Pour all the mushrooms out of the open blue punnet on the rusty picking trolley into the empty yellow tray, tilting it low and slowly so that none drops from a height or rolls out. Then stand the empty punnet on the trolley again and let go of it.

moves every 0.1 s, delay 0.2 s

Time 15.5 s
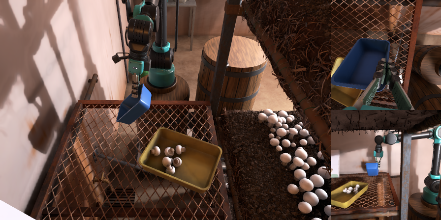C544 R460656439479597491513512598002

R480514522501500519500
R485518515501499519500
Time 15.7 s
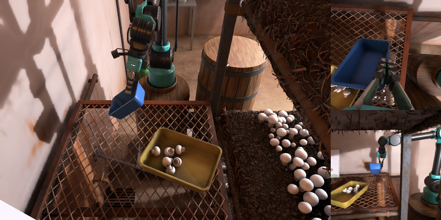C544 R454657445466594492511513599002

R491522510501499518500
R496524506501499518500
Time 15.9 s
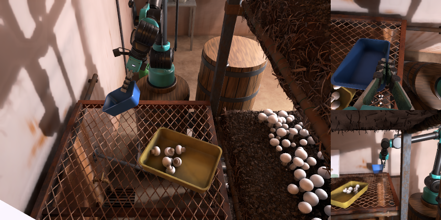C544 R450661450453588492508514599002

R498524502500499518500
R499525500500500517500
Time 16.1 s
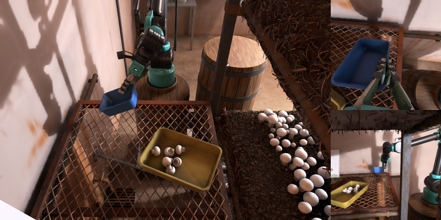C544 R448666451441580492505514599002

R500525500500500516500
R500522501500499513500
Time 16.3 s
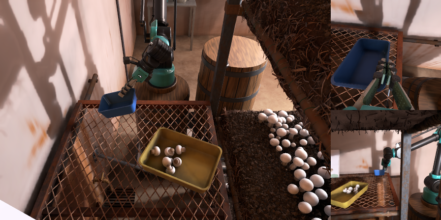C544 R447672451430571491503515599002

R500518501500499510500
R501514501500500506500
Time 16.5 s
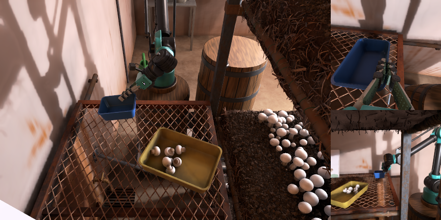C544 R447677451422562490500515599002

R501510501501501503500
R500506501
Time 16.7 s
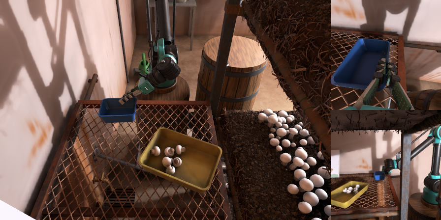C544 R447681451418557490498516599002

R500503500500500500500
hold
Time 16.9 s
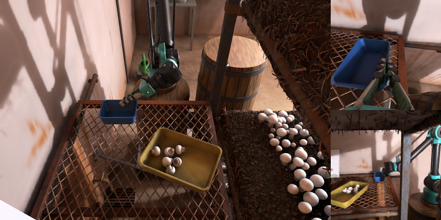C544 R447683451417555491499515599002

R501500501
hold
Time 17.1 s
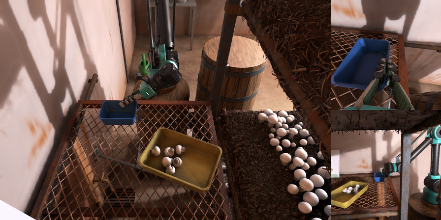C544 R447684451417555491499515599002

hold
hold
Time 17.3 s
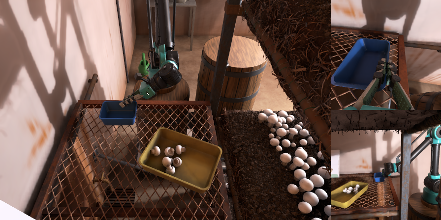C544 R447684451417555491499515599002

hold
hold
R500498501
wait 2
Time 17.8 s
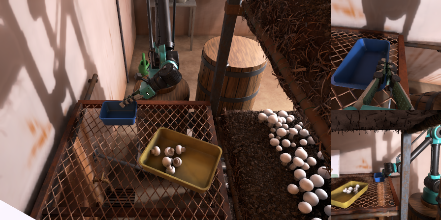C544 R447684451417555491499515599002

R500499500
hold
R500499501500500500514
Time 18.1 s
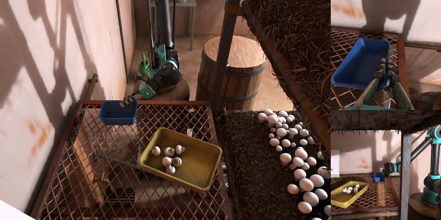C544 R447684451417555491499515599002

hold
hold
hold
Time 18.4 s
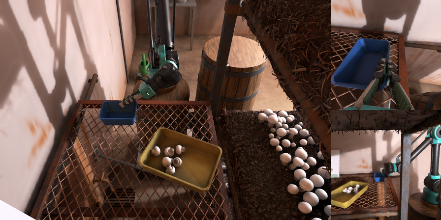C544 R447684451417555491499515599002

hold
hold
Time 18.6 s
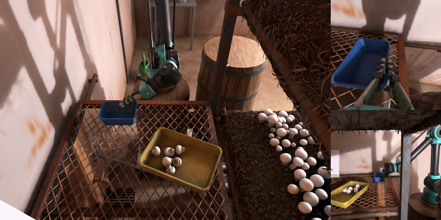C544 R447684451417555491499515599011

R501498500
R501495501
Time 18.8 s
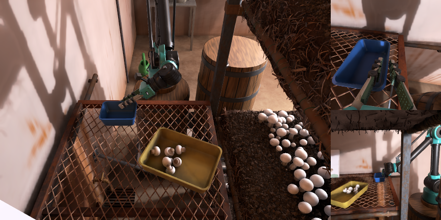C544 R447684451417555491499515599020

R500490502
R500481504
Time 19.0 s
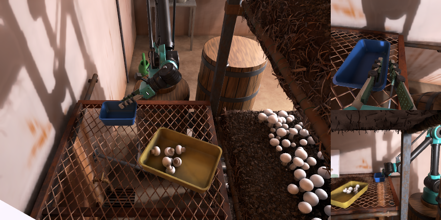C544 R447683451417555491499515599020

R501473504500500500540
R501467505500500500540
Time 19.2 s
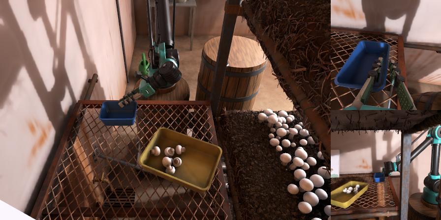C544 R447678452417556491499515599020

R500464506500500500540
R500463506499500501540
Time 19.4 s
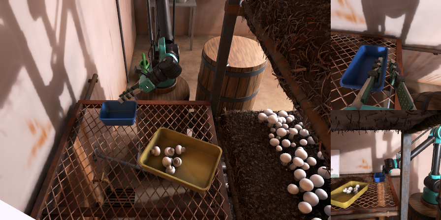C544 R447671453418556491499515599021

R500465505499500501540
R500474504500500501540
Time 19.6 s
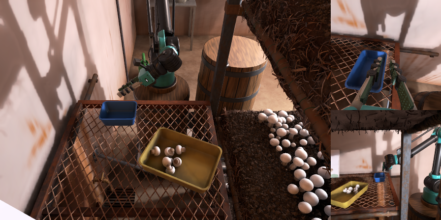C544 R447665454418556491499515599035

R500484503500500501540
R501492501500500501540
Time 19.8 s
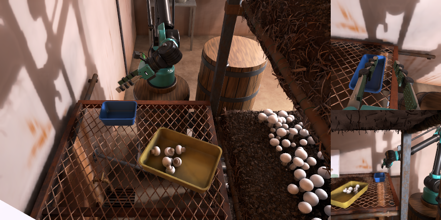C544 R447659455418556491499515599061

R501497501500500500540
R500499500500500500530
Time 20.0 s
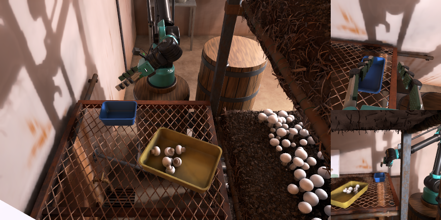C544 R447657455417556491499515599086

hold
hold
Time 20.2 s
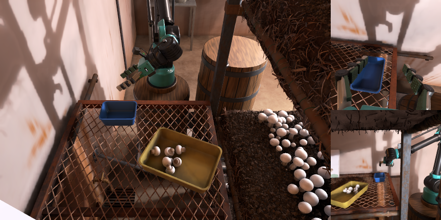C544 R447657455418556491499515599116

R501499501
hold
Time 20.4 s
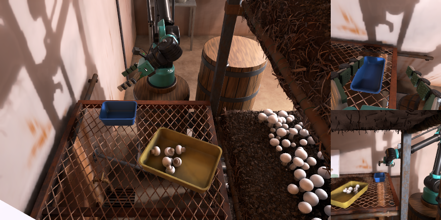C544 R447657455417556491499515599116

hold
hold
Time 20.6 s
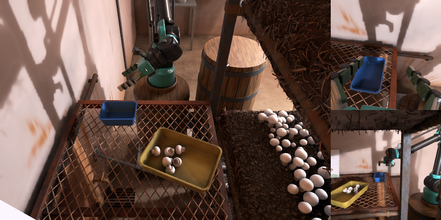C544 R447657455417556491499515599116

hold
hold
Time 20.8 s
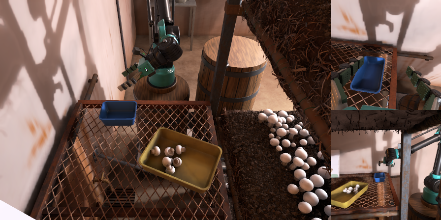C544 R447657455417556491499515599116

hold
hold
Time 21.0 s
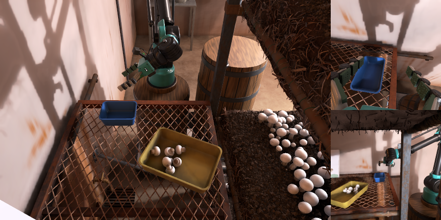C544 R447657455417556491499515599116

done
